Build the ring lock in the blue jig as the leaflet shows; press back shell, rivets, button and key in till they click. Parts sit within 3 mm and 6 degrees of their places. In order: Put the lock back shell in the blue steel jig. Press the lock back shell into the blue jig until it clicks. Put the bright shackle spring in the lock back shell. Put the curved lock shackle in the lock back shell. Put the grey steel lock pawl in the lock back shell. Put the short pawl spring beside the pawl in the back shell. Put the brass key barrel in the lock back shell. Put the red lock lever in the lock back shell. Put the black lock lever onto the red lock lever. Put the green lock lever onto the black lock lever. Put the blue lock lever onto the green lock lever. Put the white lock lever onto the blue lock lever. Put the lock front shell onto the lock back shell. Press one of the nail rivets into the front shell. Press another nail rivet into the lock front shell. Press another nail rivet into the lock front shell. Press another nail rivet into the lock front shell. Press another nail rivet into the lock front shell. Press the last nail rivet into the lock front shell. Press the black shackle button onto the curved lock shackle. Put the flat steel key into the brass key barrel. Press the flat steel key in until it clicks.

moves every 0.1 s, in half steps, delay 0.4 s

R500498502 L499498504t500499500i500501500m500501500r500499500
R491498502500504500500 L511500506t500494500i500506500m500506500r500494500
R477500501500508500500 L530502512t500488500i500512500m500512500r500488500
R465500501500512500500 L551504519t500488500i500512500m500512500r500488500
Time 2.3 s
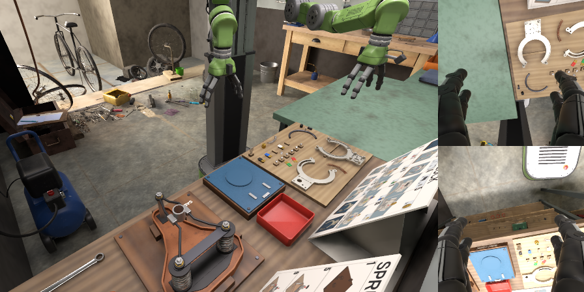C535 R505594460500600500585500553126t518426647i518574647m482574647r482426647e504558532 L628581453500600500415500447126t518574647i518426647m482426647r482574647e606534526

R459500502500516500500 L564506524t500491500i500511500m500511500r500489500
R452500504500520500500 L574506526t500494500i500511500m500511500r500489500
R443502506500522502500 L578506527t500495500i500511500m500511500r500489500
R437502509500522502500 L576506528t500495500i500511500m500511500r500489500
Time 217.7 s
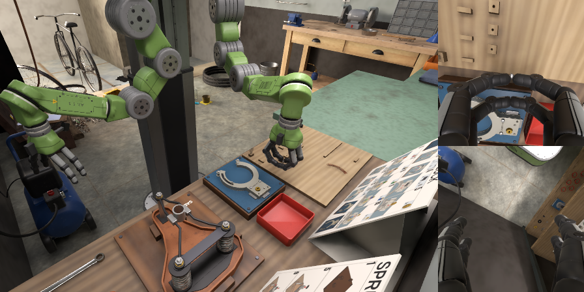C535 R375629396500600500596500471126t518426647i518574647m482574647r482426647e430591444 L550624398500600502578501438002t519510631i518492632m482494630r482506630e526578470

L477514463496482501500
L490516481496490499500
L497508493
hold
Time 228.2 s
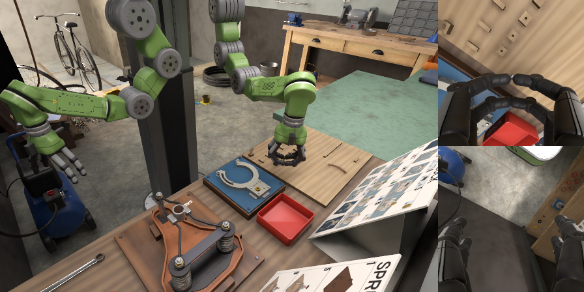C535 R375629396500600500596500471126t518426647i518574647m482574647r482426647e430592444 L553624401500600501598500479002t519510631i518492632m482494630r482506630e527580470

L447494434496520501500
L454500445498516502500
L467510460498510502500
L483516476496506501500
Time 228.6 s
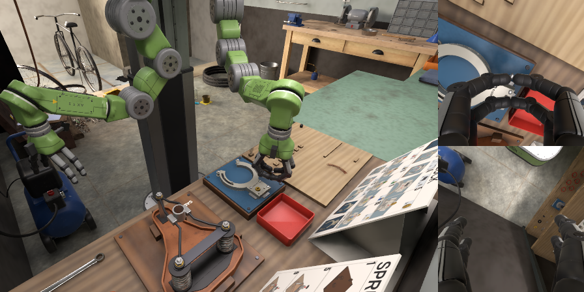C535 R375629396500600501596500471126t518426647i518574647m482574647r482426647e430592444 L539623383500600502591500458002t519510631i518492631m482494630r482506630e522572456

L494512491
hold
L501500504498500500500
hold
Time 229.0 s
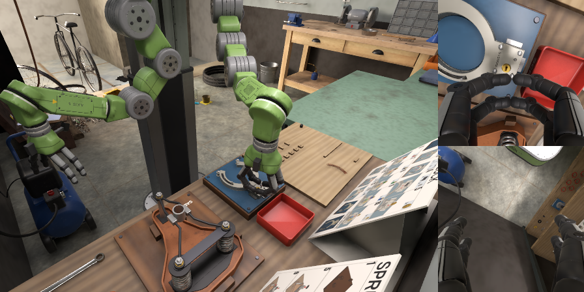C535 R375629396500600501596500471126t518426647i518574647m482574647r482426647e430592444 L529623370500600502585501447002t519510631i518492631m482494630r482506630e518564446

hold
L502500502
L501502504
L501504506
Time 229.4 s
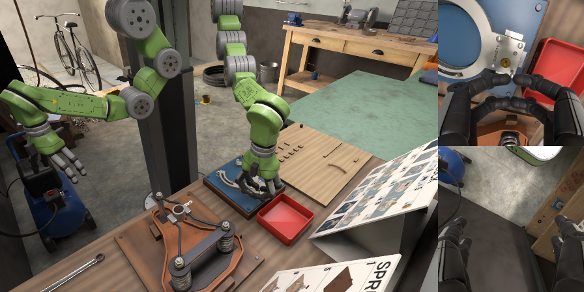C535 R375629396500600501596500471126t518426647i518574647m482574647r482426647e430591444 L528625369500600500584500446002t519510631i518492631m482494630r482506630e518564445

L501504506
L501504504
L502504502
L500504502
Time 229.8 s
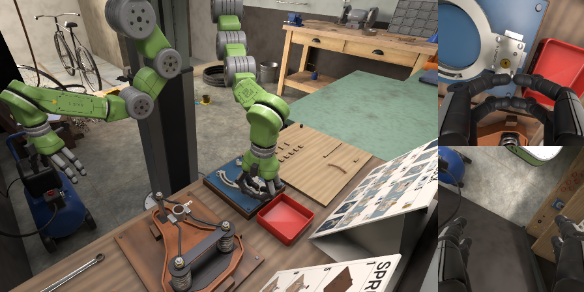C535 R375629396500600501596500471126t518426647i518574647m482574647r482426647e430591444 L528625369500600500584500446002t519510631i518492631m482494630r482506630e518564446

L499504504
hold
hold
hold
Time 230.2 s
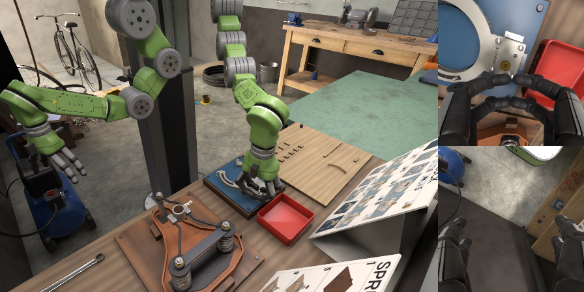C535 R375629396500600501596500471126t518426647i518574647m482574647r482426647e430591444 L528627369500600500584500446002t519510631i518492631m482494630r482506630e518565446

L500502502
L500504500
L500508500
L502510502
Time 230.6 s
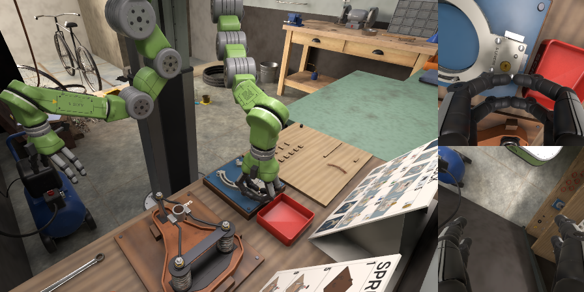C535 R375629396500600501596500471126t518426647i518574647m482574647r482426647e430591444 L528627369500600500584500446002t519510631i518492631m482494630r482506630e518565446

L501514504
L501520504
L499524504
L499528504
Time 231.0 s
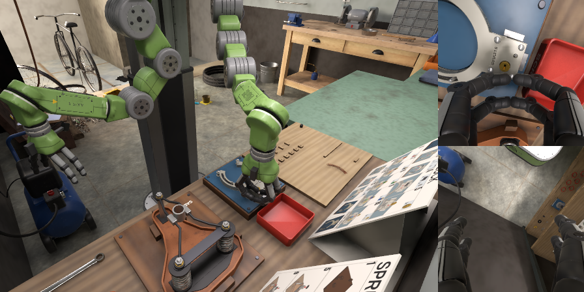C535 R375629396500600501596500471126t518426647i518574647m482574647r482426647e430591444 L528629369500600500584500446002t519510631i518492631m482494630r482506630e518565446

hold
hold
L499514504
L499504504
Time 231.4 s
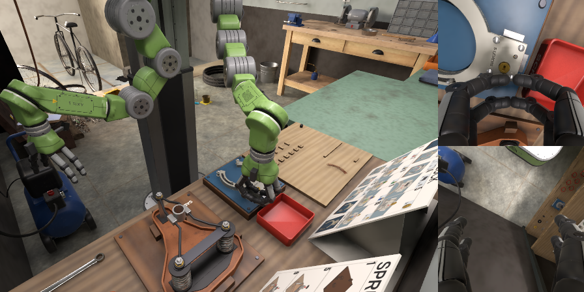C535 R375629396500600500596500471126t518426647i518574647m482574647r482426647e430591444 L528629369501600500584499446002t519509629i518491630m482494630r482506630e518565445

L499496504
L499490504
hold
hold
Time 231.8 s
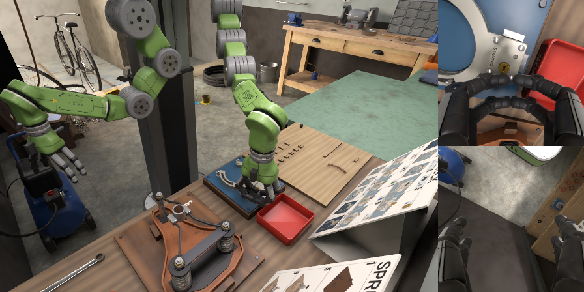C535 R375629396500600500596500471126t518426647i518574647m482574647r482426647e430592444 L528630369501600500584499446003t519510629i518491629m482494630r482506630e518564445

L500494502
hold
Li500505497m500503499r500497499
Lt500499499i500502499m500501500r500499500
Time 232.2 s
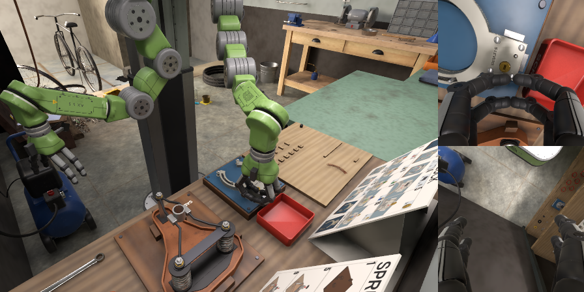C535 R375629396500600501596500471126t518426647i518574647m482574647r482426647e430592444 L528629369500600500584500446002t519510631i518492632m482494630r482506630e518565446

Lt500501500i500499500m500499500r500501500
Lt500502500m500499500r500501500
Lt500503500i500498499m500498499r500502499
L501500504t500505500i500494499m500494500r500506500
Lt500503499
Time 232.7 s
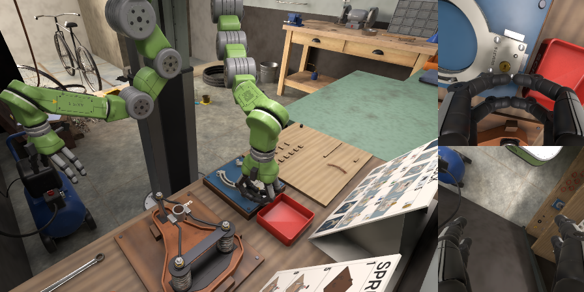C535 R375629396500600501596500471126t518426647i518574647m482574647r482426647e430591444 L528629369500600500584500446002t519510631i518492632m482494630r482507630e518565446

Lm500495501
Li500499500
hold
L501496504
